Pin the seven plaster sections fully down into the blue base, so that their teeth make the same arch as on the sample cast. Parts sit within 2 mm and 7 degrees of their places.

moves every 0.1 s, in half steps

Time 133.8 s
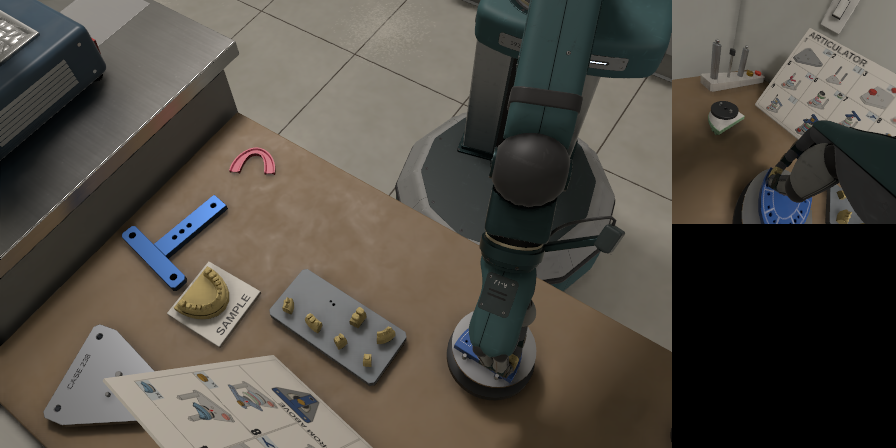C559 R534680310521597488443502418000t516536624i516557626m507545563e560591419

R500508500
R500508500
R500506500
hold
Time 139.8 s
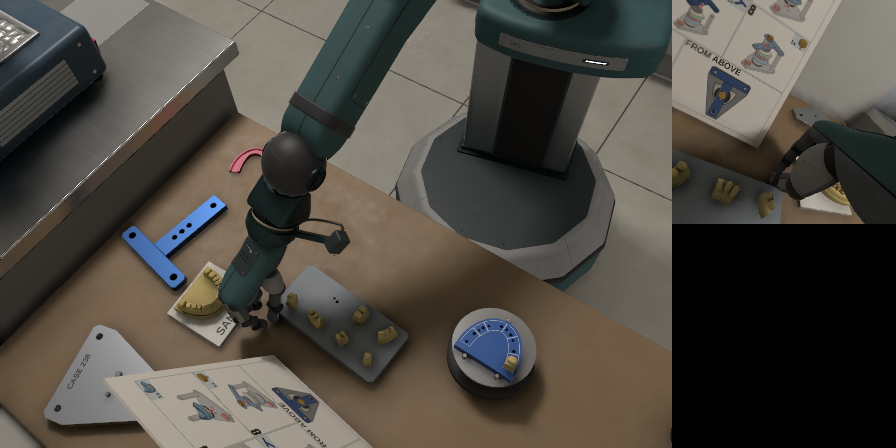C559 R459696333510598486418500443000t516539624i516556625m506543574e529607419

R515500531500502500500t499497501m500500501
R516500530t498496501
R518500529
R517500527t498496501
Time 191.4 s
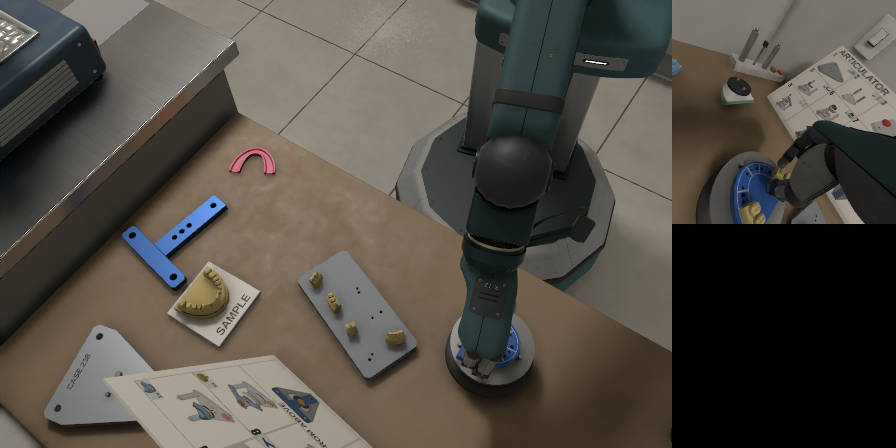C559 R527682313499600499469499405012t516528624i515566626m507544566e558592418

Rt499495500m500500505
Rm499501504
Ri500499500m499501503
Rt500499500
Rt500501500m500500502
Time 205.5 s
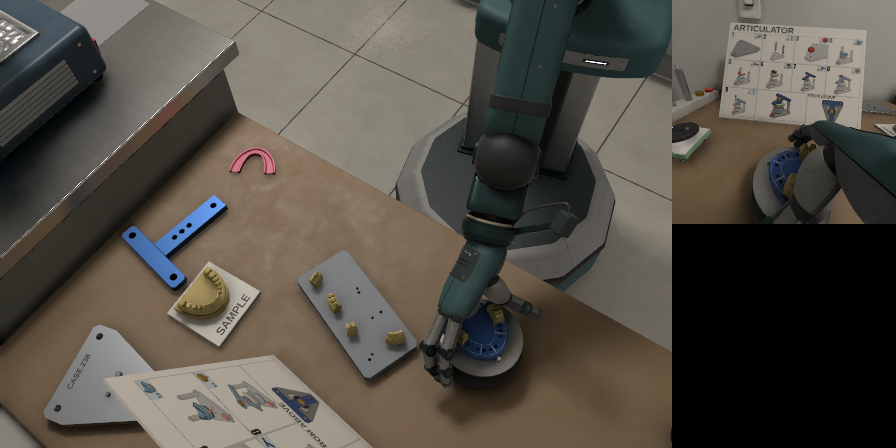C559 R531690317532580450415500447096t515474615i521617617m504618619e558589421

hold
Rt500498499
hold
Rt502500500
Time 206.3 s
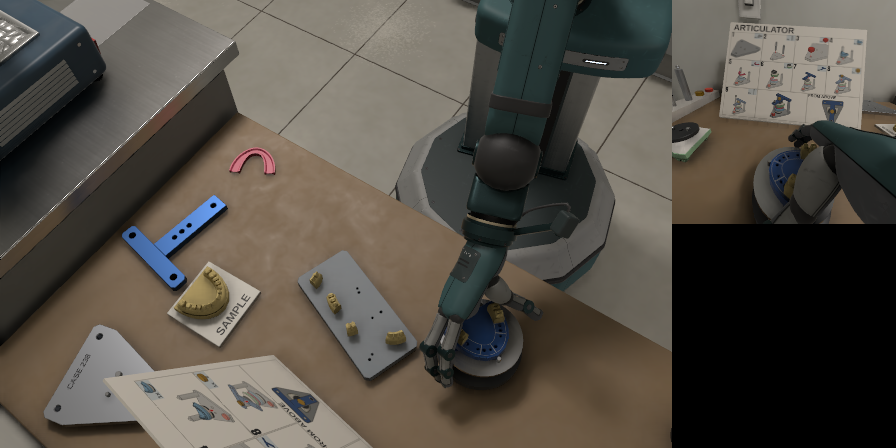C559 R531690317532580450415500447096t515473614i521617617m504618619e558589421

R498500501502496503500
R498500504507492507500
R498500504515488511500
R498498501519482513500t501501501
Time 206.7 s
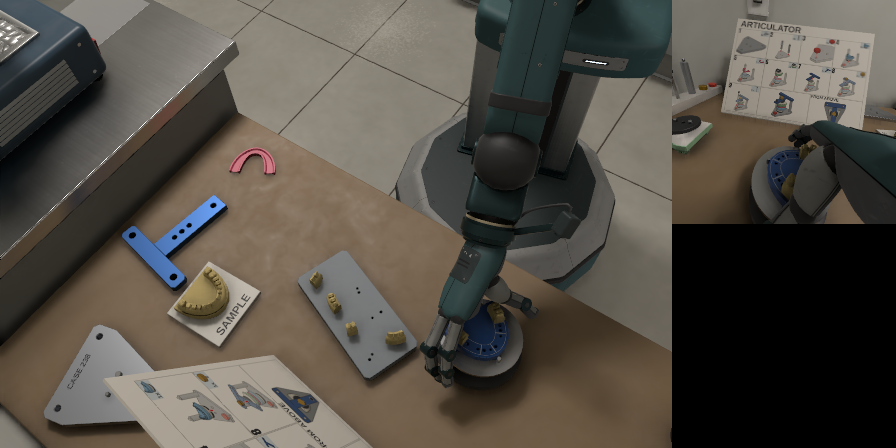C559 R531690318531584456418500442096t515475615i521617617m504618619e558589422

R500498500522478517500
R498500501522476517500t500501501
R498500501519476516500
R498500501517476517500
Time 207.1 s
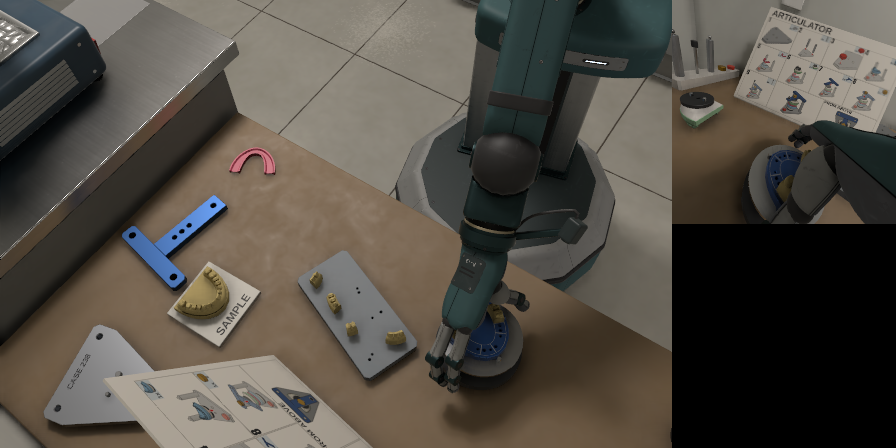C559 R530691318526593474429500429096t515476616i521617617m504618619e558589421

R500500500516474518500
R500500500516472518500
R500500500513472518500
R502500499513472518500
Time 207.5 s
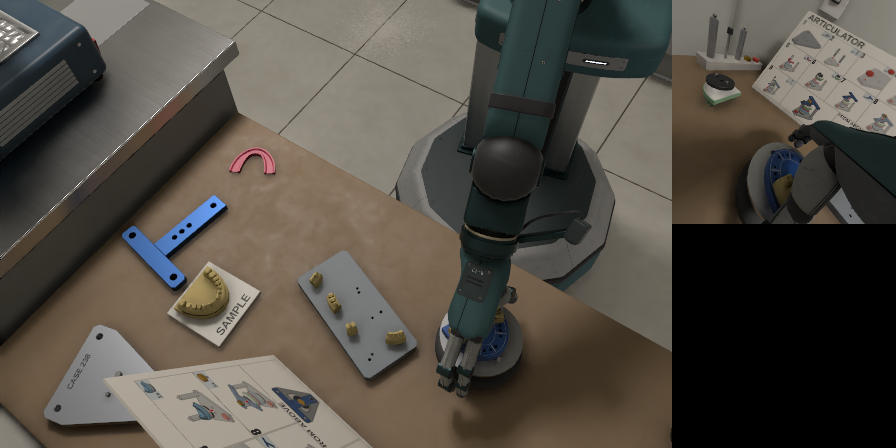C559 R530691319516598489445500416096t515476616i521617617m504618619e558590420

R502500499511472519500
R502500499508472519500
R503500500508472519500
R502498499508470519500
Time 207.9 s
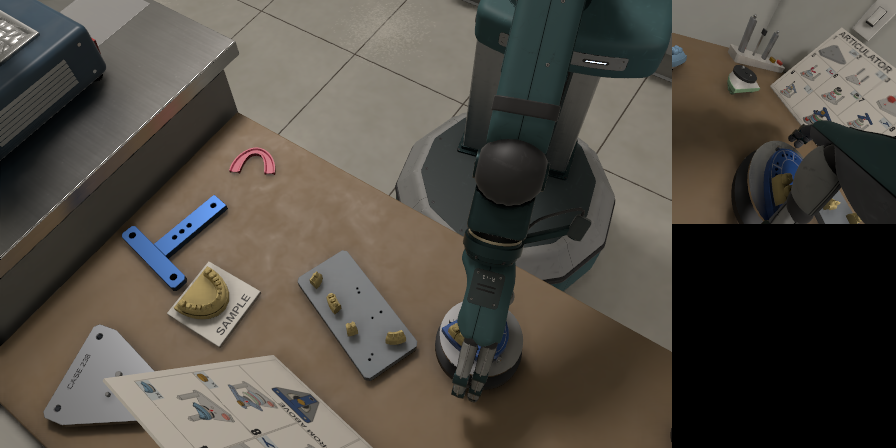C559 R530691319503600498464500407096t515476616i521617617m504618619e558591419

R502500499507470520500
R503502500505472521500
R503502500504472519500
R501500502502472520500
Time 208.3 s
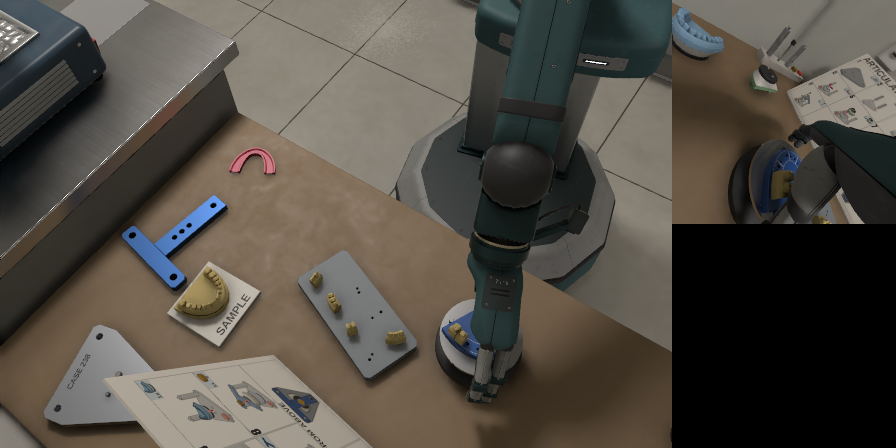C559 R529691319488599502485500401096t515476616i521617617m504618619e559591419

R501500502501472522500
R500502500501474522500
R500502500502480516500
R501502502501486512500
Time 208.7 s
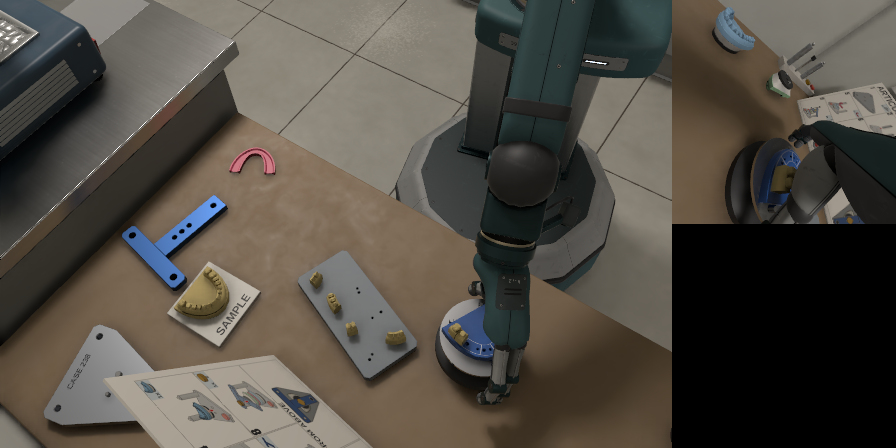C559 R529691319474596499504500400096t515476616i521617617m504618619e559591419

hold
R500498500
hold
hold
Rt500503502i500496503m500495503
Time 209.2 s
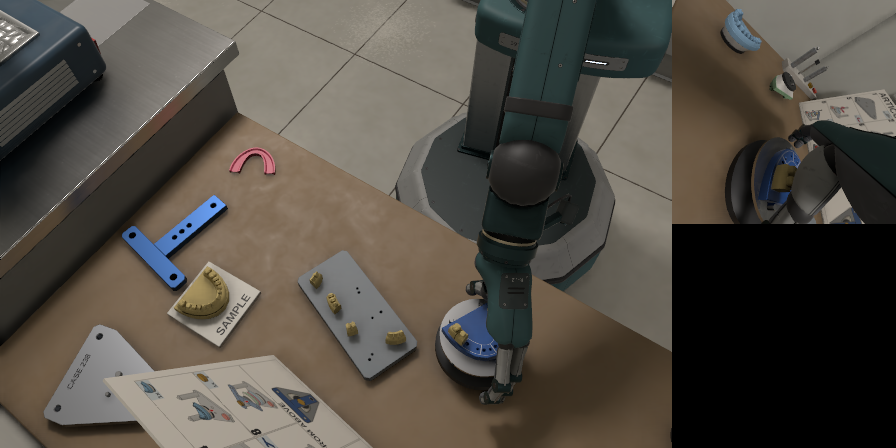C559 R529691320471596498507500400096t515476616i521617617m504618619e559590419

Rt500505503
Ri500496503m500495503
Rt500503502i500495503m500495503
Rt500502501i500494503m500496503
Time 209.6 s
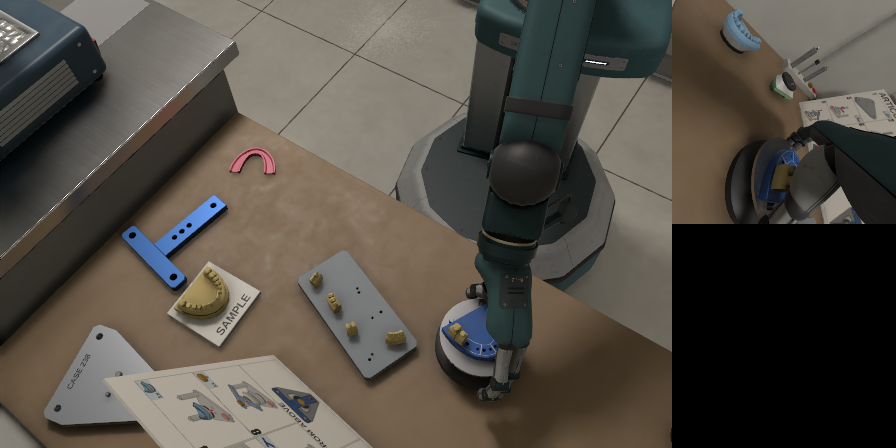C559 R529691320471596498507500400096t515480619i521613620m504612622e559590419

Ri500494504m500495503
Rt500506503i500495503m500495502
Ri500496502m500494501
Ri500496501m500495500
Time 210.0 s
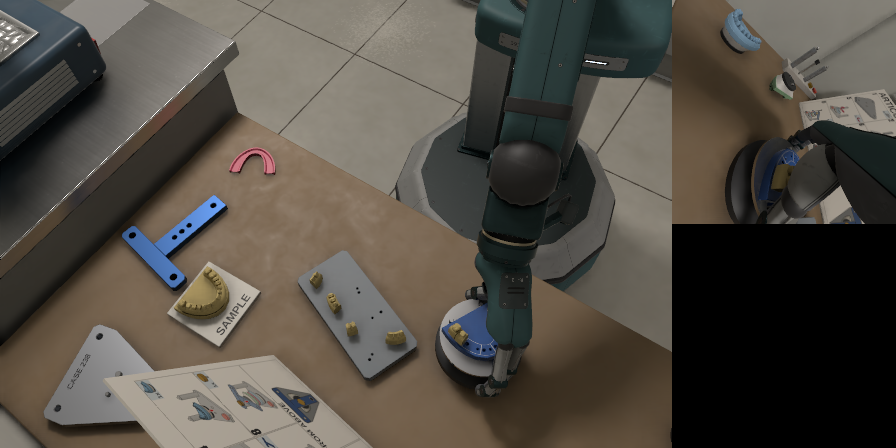C559 R529691320471596498507500400096t515483621i521606624m504605625e559590419

Rt501501500i500497501m500495500
R500502497i500497501m500495500
Ri500493500m500495500
Ri500493500m500495500
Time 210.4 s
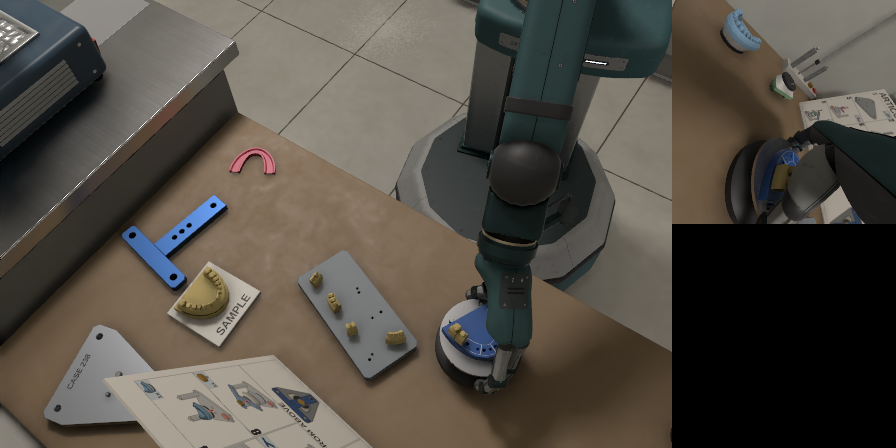C559 R529691319471596498507500400096t515483621i521601625m505599625e559590419

Ri500501500m500495500
Rm500495500
Rm500495500
Rm500495500
Rt500514504i500491502m500497500
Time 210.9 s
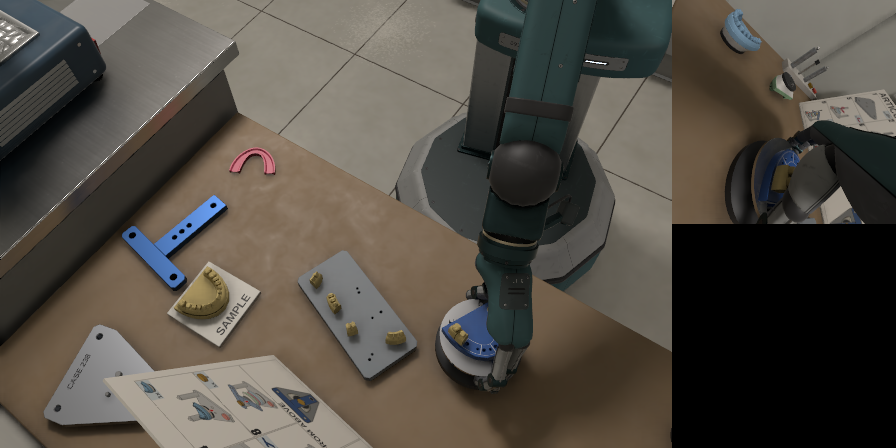C559 R529691319471596498507500400096t515482621i521602625m505593625e559591419

Rt500527505i500482503m500493500
Rt501538504i500476502m500489499
Ri499478502m500487499
R498500497499504496500t503534503i499478502
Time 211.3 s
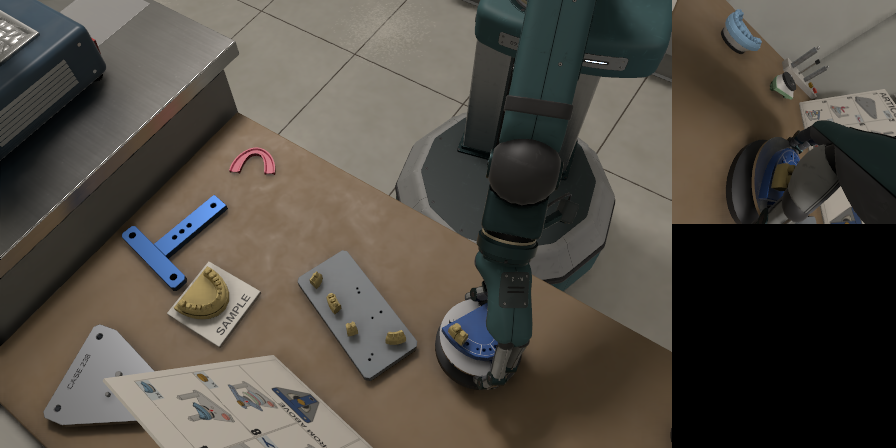C559 R529691320471596498507500400093t514488622i522598626m504593625e559590419

R498500497500510493500m500486499
R495500496498518487500
R492498496497526482500
R492498496495530479500t508533503
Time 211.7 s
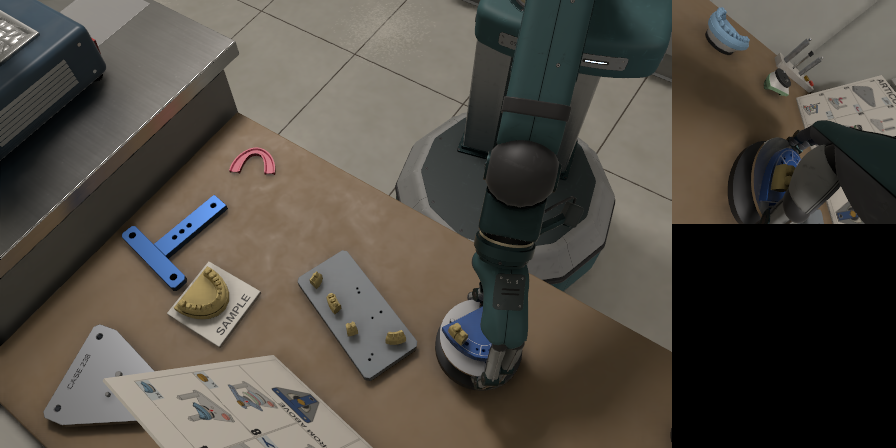C559 R529691320478598501498501400092t511488622i523598626m504593625e559591419

R492498499495530479500
R491498501495532479500t510533503i496478502
R491498501492532479500t511532503
R492498503491532480500
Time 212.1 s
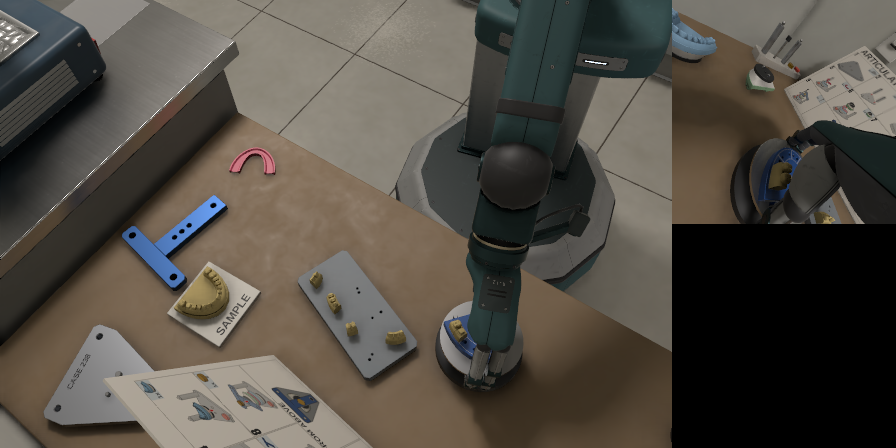C559 R529691319496600502475501403092t510489622i523598626m504593625e558591419

R492498503492530481500t512532503
R492498503492524486500
R492498503493518490500
hold
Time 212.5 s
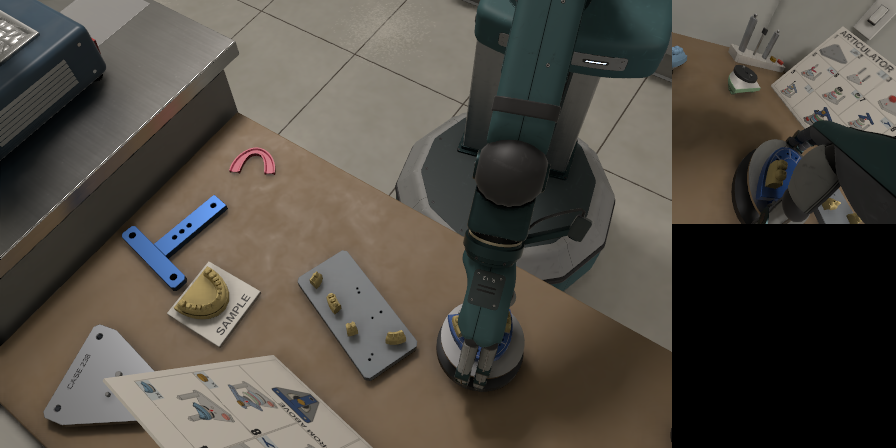C559 R530691319506600498461500408091t513489623i522598626m503592625e558591419

hold
hold
Rt510531503i496476502
hold
hold
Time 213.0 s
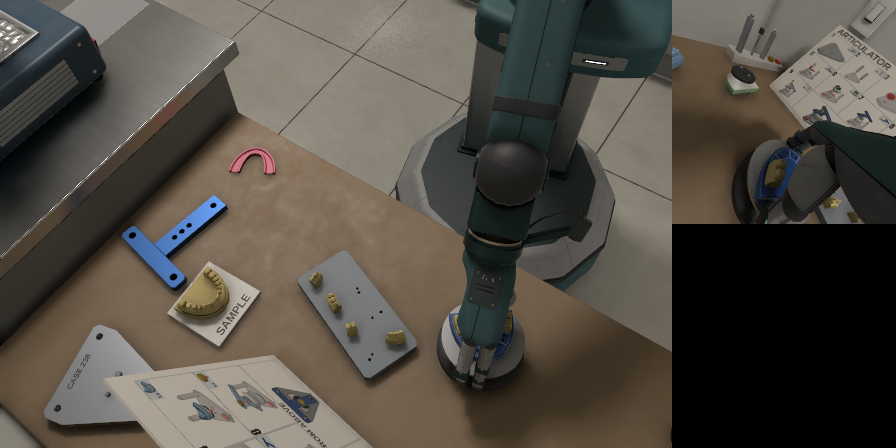C559 R530691319507600497460500408091t514489623i521598626m503592625e558591419

R492498503497510495500
R492498503494516492500
R492498503491524487500
R490498503487530482500
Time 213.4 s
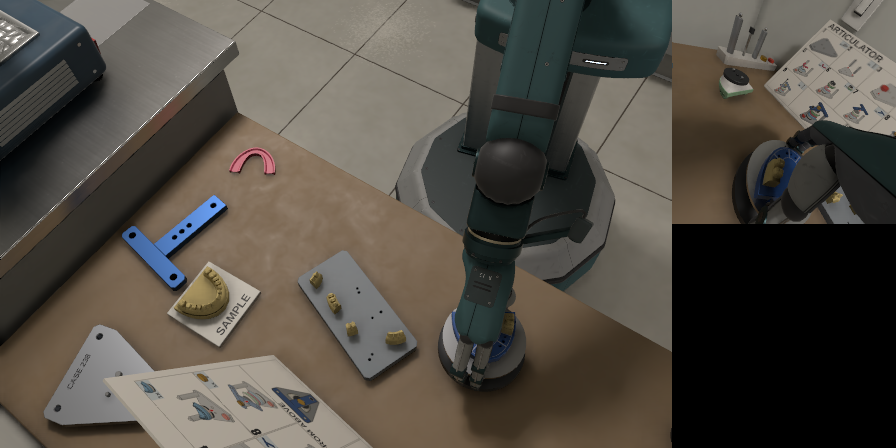C559 R530691319512599493452500412091t516489623i521598626m503591625e558591420

R490498503486534480500t506530503m502489500
R489500505485534479500
R489500508483532480500t496528502
R487500509481532479500t496528502
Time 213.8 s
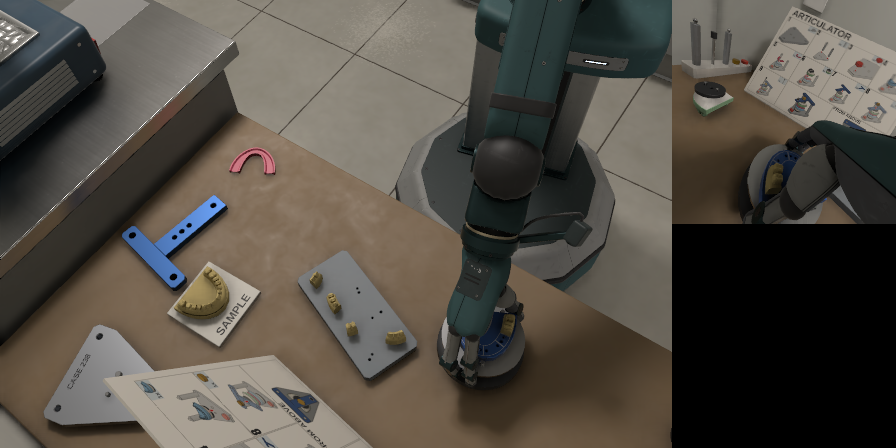C559 R531691318524595479434500425086t521492623i521595626m503589625e558590421

R487500509479530481500
R489500508477528482500t497527502m502491499
R490500507481522487500
R490500507486516490500
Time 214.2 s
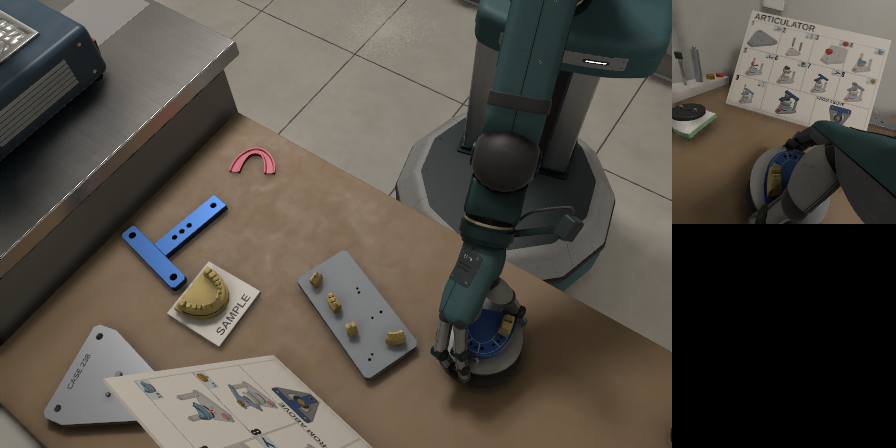C559 R530690318530587462421500439085t516492623i521595627m504589625e558589422

hold
R490500507496504498500
hold
hold
hold
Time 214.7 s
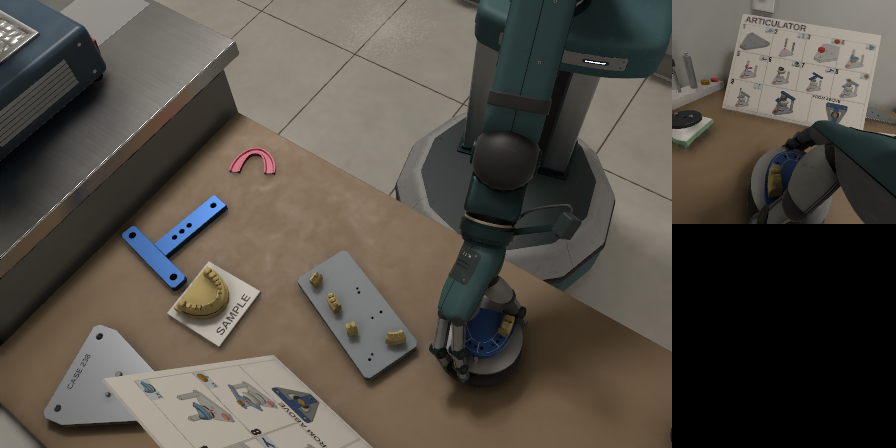C559 R530690318531585458419500441085t515493623i521595627m504590625e558589422

R490500507496506498500
R490500507492508496500
R490500507485512493500
R489502508480516490500
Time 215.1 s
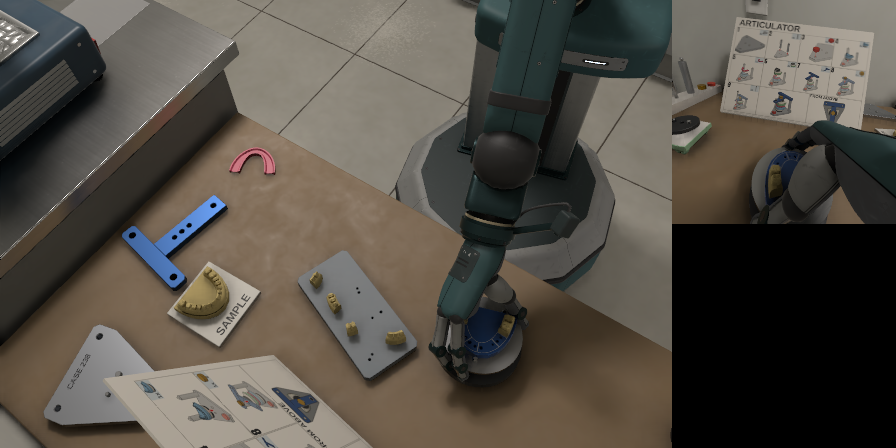C559 R530690318531583454417500444085t514493623i521595627m504590625e558589422

R489502508476518487500
R489500508476518487500
R489500508481514491500
R489502508488510494500
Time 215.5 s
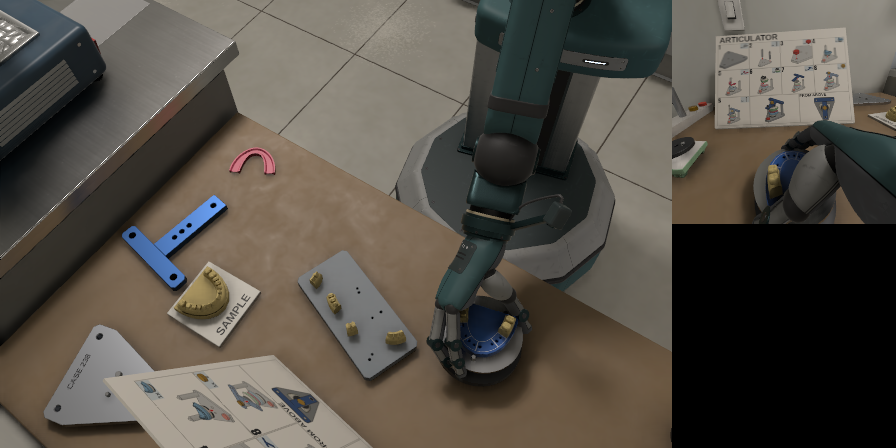C559 R531690317532571438411500454084t512493623i521594627m504590625e558589421

Rt505525502i498481501m501489500
hold
hold
Rt506524502
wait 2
Rt503512502i498490501m500494500
Rt499500500i500499500m500499500
Rt500498500i500502500m500502500
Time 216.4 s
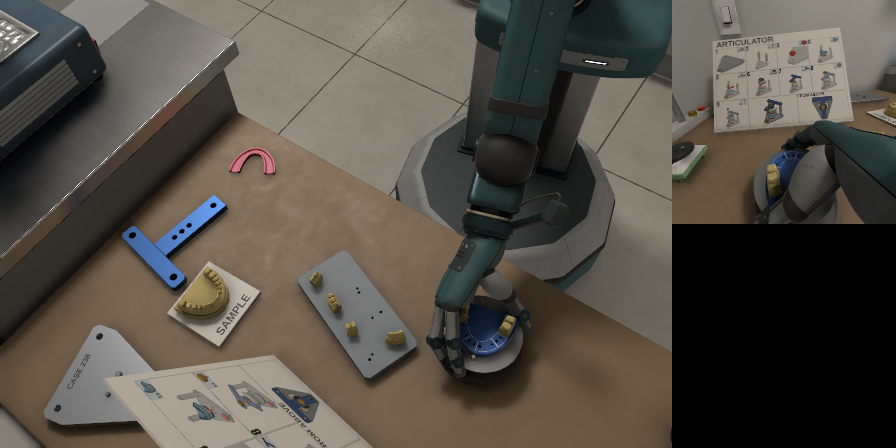C559 R531690318532569436411500455087t512492623i522596626m504592625e558589421

Rt500496500i500504500m500504500
Rt501492499i499510497m500514500
R492500503t502485493i499526487m500525494
Rt502484490i499522487m500519494
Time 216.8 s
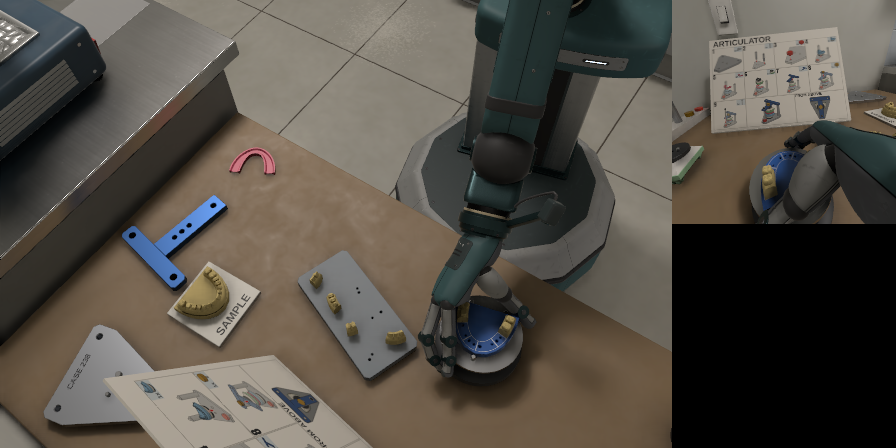C559 R529690318532569435410500456096t514479619i521612622m504611623e557589421

Rt500490493i500515491m500512494
Rt500499499i501502498
Rt502503502i501496502
Rt502502502i500496502
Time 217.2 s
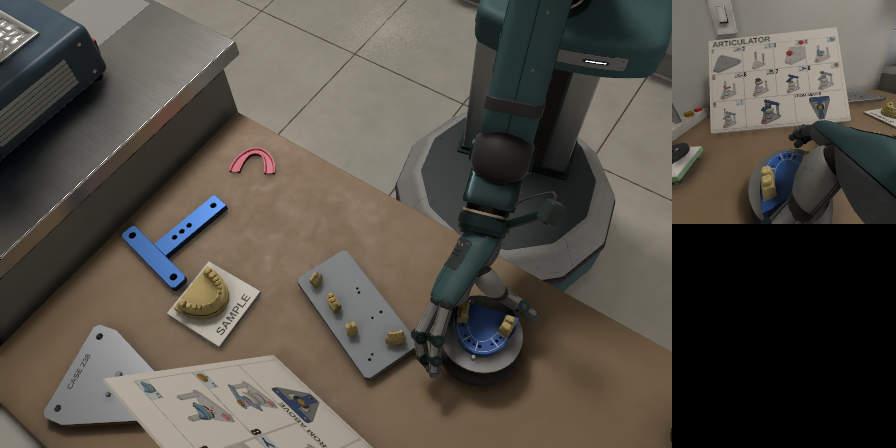C559 R529690318532569435410500456096t516475616i521618617m504618619e557589421

Rt500502501
hold
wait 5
R498500501501498502500
R498500504508496504500
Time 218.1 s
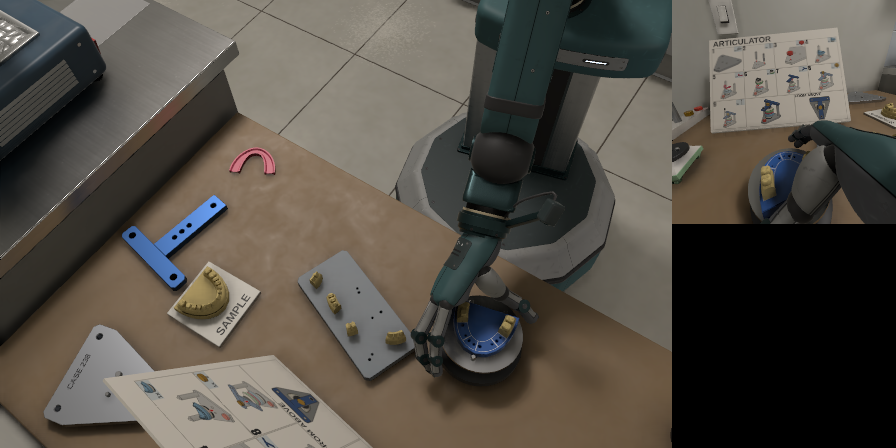C559 R529690318532570436411500455096t515476617i521617617m504618618e557589421

R499500506515492507500
R501498504521486512500
R500498503526482516500
R500498503526480516500
